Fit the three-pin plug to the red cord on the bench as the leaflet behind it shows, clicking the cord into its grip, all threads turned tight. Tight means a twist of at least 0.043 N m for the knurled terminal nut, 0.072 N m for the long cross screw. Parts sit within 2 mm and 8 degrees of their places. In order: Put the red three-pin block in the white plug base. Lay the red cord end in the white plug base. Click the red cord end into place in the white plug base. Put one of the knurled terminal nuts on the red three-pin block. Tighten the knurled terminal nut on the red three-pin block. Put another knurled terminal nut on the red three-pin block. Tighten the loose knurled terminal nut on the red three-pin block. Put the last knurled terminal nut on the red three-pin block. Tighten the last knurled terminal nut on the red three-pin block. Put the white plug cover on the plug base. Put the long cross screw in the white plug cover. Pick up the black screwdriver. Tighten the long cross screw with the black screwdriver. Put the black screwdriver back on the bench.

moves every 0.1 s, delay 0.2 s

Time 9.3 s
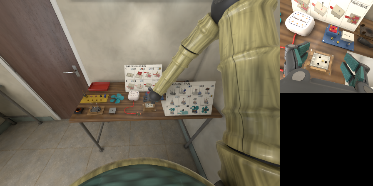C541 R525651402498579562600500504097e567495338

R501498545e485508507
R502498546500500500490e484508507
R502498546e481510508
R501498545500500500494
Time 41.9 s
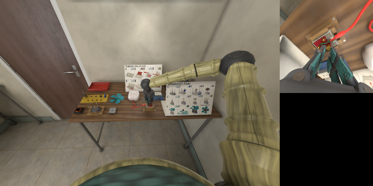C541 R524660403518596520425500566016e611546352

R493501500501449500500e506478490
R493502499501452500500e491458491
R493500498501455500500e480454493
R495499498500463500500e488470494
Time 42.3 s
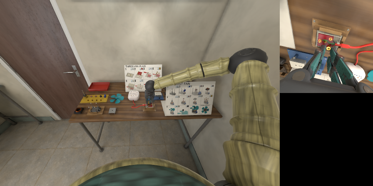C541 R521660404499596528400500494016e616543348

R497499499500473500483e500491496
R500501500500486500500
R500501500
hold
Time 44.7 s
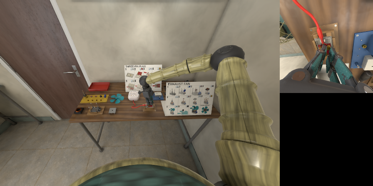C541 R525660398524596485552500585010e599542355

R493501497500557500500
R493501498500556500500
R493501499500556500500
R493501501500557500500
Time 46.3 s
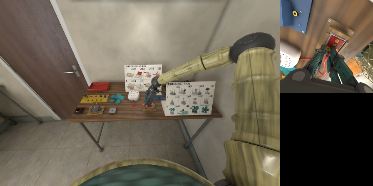C541 R518660400472596495519501402016e609529346

hold
R500499497500482500500
R501499495500463500500
R504499495499453500500
R505498495499449500500
R505498496500446500500
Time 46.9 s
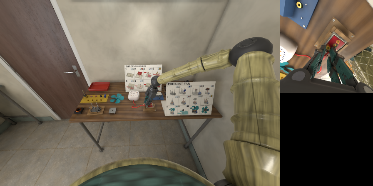C541 R518660399474596488544501410016e612534347

R505499496500445500500
R506500497500444500500
R507500499500444500500
R506500501500444499500
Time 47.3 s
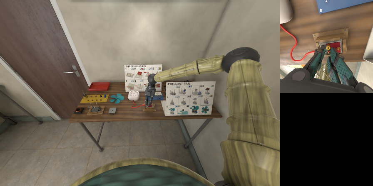C541 R521660397493596472597501477016e609544352

R506500502500444499500
R505499504500444499500
R505499505500445500500
R504500506500445500500
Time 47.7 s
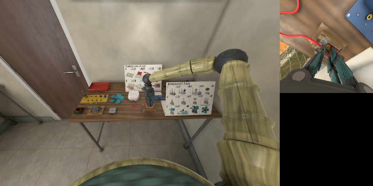C541 R523660397513596475588501548016e604545354

R503500506500444499500
R501499507500444499500
R499499507500444500500
R498500507500445500500
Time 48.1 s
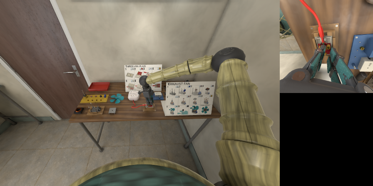C541 R525660399528596493525500597016e601543355

R497500506500445500500
R495499505500444500500
R494499504500444500500
R494500503500445500500e522502490
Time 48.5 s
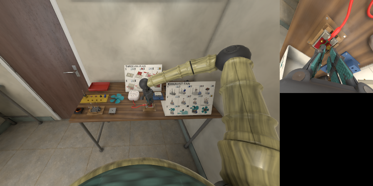C541 R525660403524596515445500584016e605541353

R494501503500447500500e514491490
R493502501500450500500e495469491
R493501499500453500500e480455491
R493500498500458500500e480461492
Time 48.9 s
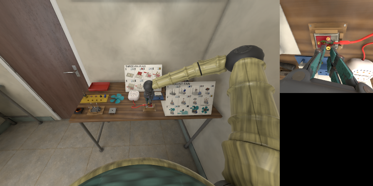C541 R522660404506596528402500518016e612539349

R496499498500465500500
R498500499500474500483
R500501500499487500500
R499500500
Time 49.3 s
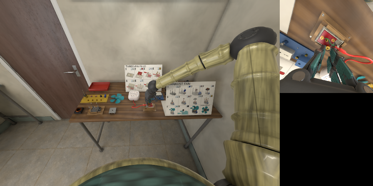C541 R520660404488596527410501457016e607525346

hold
hold
hold
hold
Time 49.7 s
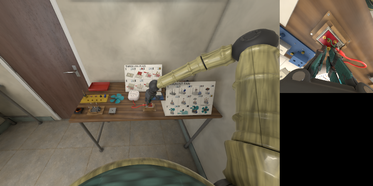C541 R520660404485596525415500447011e609526345

hold
R501500500500516500500
R504500501500532500500
R505500501500541499500e493506506
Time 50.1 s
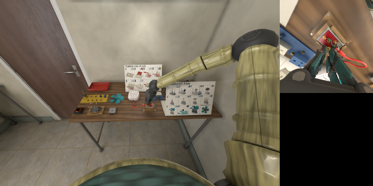C541 R519660404485596525415500447011e608526345

R505500501500545500500e514531508
R507500500500549500500e509532510
R508500499500551501500e492516510
R505500497501553500500e481503510
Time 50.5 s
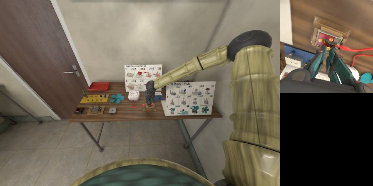C541 R522660404503596528400501509011e607533349

R504500496501555499500
R505500495500556499500
R505500494500556500500
R503500493500556500500
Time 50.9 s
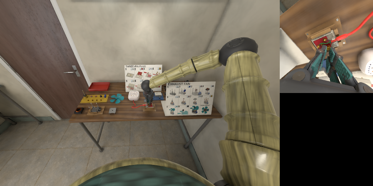C541 R525661403520596521429500570011e602534352

R500500492500555500500
R499500493500555500500
R498500493500556500500
R497500493500556500500
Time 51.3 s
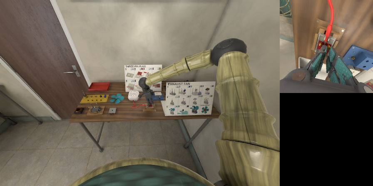C541 R526661400529596499503501600011e596536354

R495500494501556500500e512510499
R494500495501555500500e517510497
R494500496500555501500e516504495
R493501498500556501500
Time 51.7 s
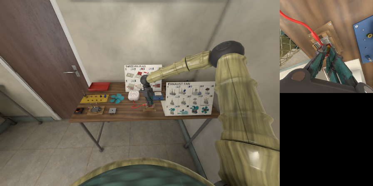C541 R524661397519596478576500565011e597538355

R492500499500556500500
R493500501500556500500
R493501502500556500500
R494501503500556500500
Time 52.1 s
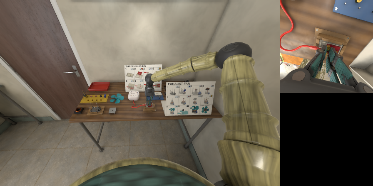C541 R521660397496596471599500488011e603538352

R495501505501555500500
R496501505501551500500
R497501504500541500500
R499500503500528500510
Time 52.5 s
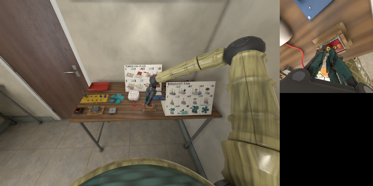C541 R518660398477596483559500419011e606531348

R500500501500513500506
R500500500
R500501500500500500500
hold
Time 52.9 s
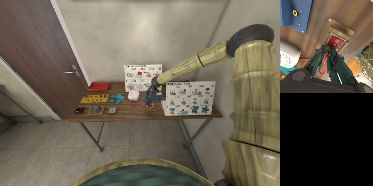C541 R518660400472596495519501402020e603523346

hold
R500500497500481500500e508512503
R501499495500462500500
R503499495500451500500
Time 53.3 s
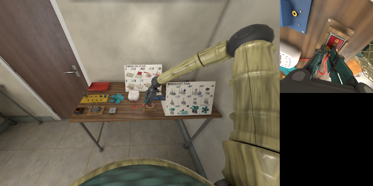C541 R518660400472596494521500402017e602523346

R505498495500447500500
R505498495500445500500
R505499496500444500500
R506500498500444500500
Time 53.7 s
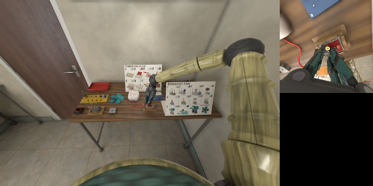C541 R520660397485596476587501450017e607536350

R507500500500444499500
R507500501500444499500
R506499502500444499500
R505499503499444500500
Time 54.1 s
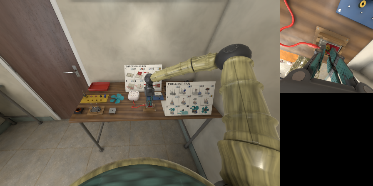C541 R522660396505596472598500521017e603540353

R505500505499445500500e489495502
R504500506500445500500e493493500
R502499506501444499500
R501499506500444499500
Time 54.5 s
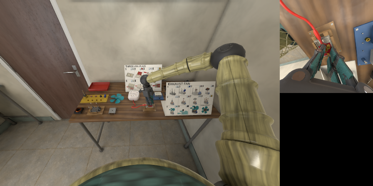C541 R525660398524596484551501586017e598540355

R500500507500445500500
R498500508500445500500
R497500506500444500500
R495499505500444500500
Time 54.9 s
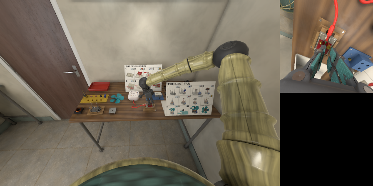C541 R526660402528596508472500596017e599537354

R494499504500445500500
R493500503500446500500
R493501502500447500500e518496490
R493502500500450500500e501479491
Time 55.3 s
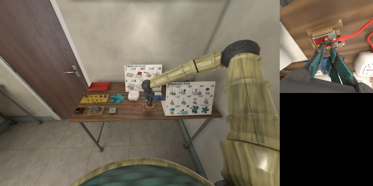C541 R523660404513596526410500544017e606536351

R494501499500455500500e484464492
R494499499500459500500e488473493
R495500498500465500500
R498501499500475500483
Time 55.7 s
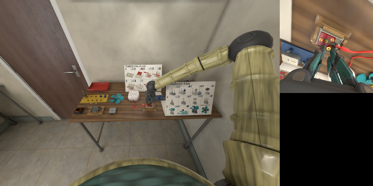C541 R520661404493596528403501475017e606528347

R500501500500487500500
hold
hold
hold
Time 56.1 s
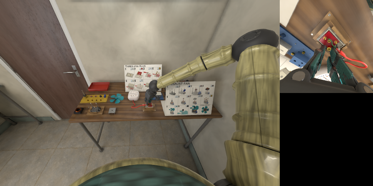C541 R519661404485596525416500446017e608526345

hold
hold
hold
hold
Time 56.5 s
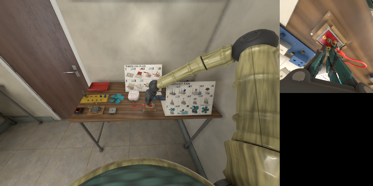C541 R519660404485596525415501447010e608526345

hold
R502500500499516500500
R504500501499532500500
R504501501500541500500e494507506
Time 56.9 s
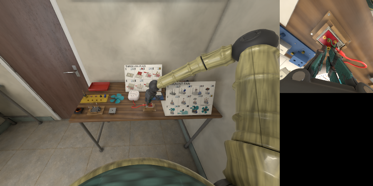C541 R520660404485596525414500449010e608526345

R505500500500545500500e514531508
R507500500500549500500e510532510
R508501499500552501500e493516510
R505500497501553500500e481504510
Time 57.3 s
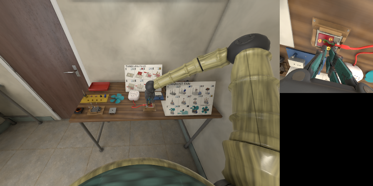C541 R522661404503596528400501509010e607530348

R504500496501554499500
R505500495500556500500
R505501494500556500500
R503500493500556500500
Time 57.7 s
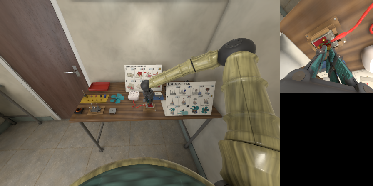C541 R525661403522596518436500577010e602535352

R500500492500556500500
R499500493500556500500
R498500493500556500500
R497501493500555500500
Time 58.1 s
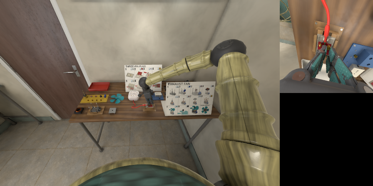C541 R526661400528596496514500599010e597536354

R495501494500555500500e512511499
R494501495500556500500e515511498
R494501497500556500500e515505496
R493501498501556500500
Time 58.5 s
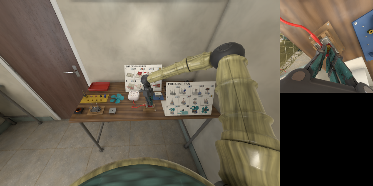C541 R524661397516596476582501557010e598539355

R492501499501556500500
R492501501500555500500
R493501502500556501500
R494501504500556501500
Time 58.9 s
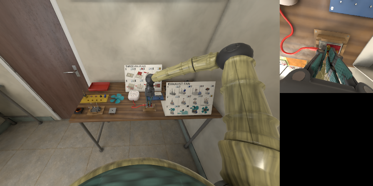C541 R521661397494596472598500478010e604539353

R494501505500556500500
R495501505500552500500
R497500504501541500500
R499500503500528500500
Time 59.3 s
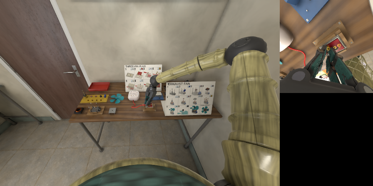C541 R518661399475596485551500414011e607533349

R500500501499514500500
hold
hold
R500500499500500499510
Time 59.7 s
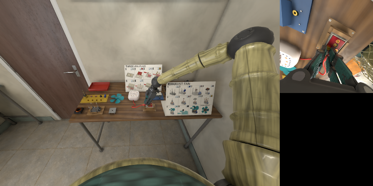C541 R518661400471596495519500402011e604525346

R500500499500500499506
hold
hold
hold
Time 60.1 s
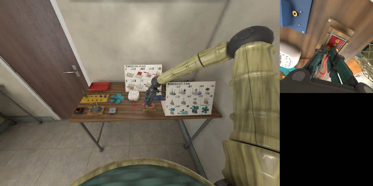C541 R518661400472596495519500402016e603524347

hold
R499498500
R500494501501498500503
R503487507502488499500e503498498
R506483515504477497504e504504500
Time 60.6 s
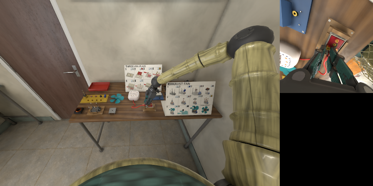C541 R518660400472596495519500402017e603524346

R509488523504467496500e504514505
R511497527504461495500
R512501528503459496500
R511501528502459497505
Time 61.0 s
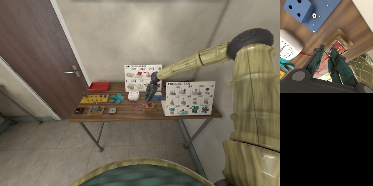C541 R521655407479597490554503416022e605526347

R511500528501459497500
R511501527500459498500
R510506525499462498503
R509512521498467499500
